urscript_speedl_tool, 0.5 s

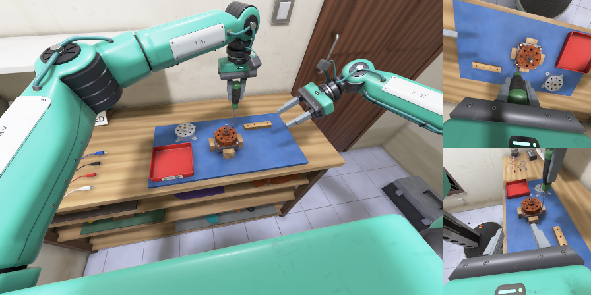R 209 346 418, -80 58 -14, -18 -1 98, 60. L 47 318 498, 0 100 -1, -98 0 -20, 29. Base. Head -10 50. Camera 548, 0 77 64, 100 0 0

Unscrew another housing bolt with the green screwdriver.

speedl(in_tool([0.000, 0.000, 0.000, 0.00, 0.00, 0.00]), a=5) # right
rq_move(115) # right
speedl(in_tool([0.000, 0.000, 0.019, 0.00, 0.00, -0.87]), a=5) # left
rq_move(255) # left
set_base([0.000, 0.000, 0.000])
set_head([0.00, 0.00])
